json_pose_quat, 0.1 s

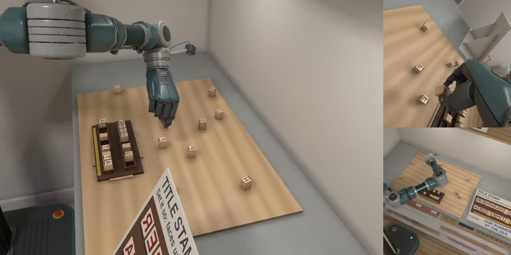R 538 -268 115, -17 -2 -99, 14 -99 0, 9, tips 15 29 124, 16 61 126, 7 45 63, -10 42 57, -22 42 51. Base. Camera 390 -1030 643, 23 78 -58, 96 -27 1
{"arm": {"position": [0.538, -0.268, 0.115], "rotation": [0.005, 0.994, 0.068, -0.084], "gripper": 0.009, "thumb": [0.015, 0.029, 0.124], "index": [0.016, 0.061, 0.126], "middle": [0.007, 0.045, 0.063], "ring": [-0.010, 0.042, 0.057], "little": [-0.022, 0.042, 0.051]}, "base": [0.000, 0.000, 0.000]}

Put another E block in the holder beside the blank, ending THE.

{"arm": {"position": [0.503, -0.255, 0.114], "rotation": [-0.010, 0.989, -0.115, -0.088], "gripper": 0.000, "thumb": [0.016, 0.044, 0.120], "index": [0.018, 0.047, 0.121], "ring": [-0.010, 0.043, 0.056], "little": [-0.021, 0.041, 0.051]}}
